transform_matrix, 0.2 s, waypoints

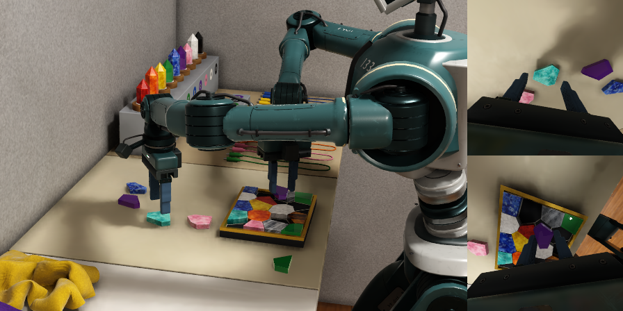R 298 -102 63, 0 0 -100, -82 -57 0, 34. L 537 37 50, -1 -1 -100, 61 -79 0, 67. Base. Camera 17 1420 715, 24 -91 -35, -96 -26 3
right matrix: 0.565 -0.825 -0.002 0.298 -0.825 -0.565 0.004 -0.102 -0.005 0.000 -1.000 0.063; gripper: 0.034
left matrix: 0.793 0.609 -0.007 0.537 0.609 -0.793 -0.006 0.037 -0.010 0.000 -1.000 0.050; gripper: 0.067
base: 0.000 0.000 0.000

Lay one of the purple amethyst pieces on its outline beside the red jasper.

right matrix: 0.567 -0.824 -0.001 0.298 -0.824 -0.567 0.006 -0.102 -0.005 -0.002 -1.000 0.063; gripper: 0.028
left matrix: 0.794 0.608 -0.003 0.537 0.608 -0.794 -0.005 0.037 -0.006 0.002 -1.000 0.050
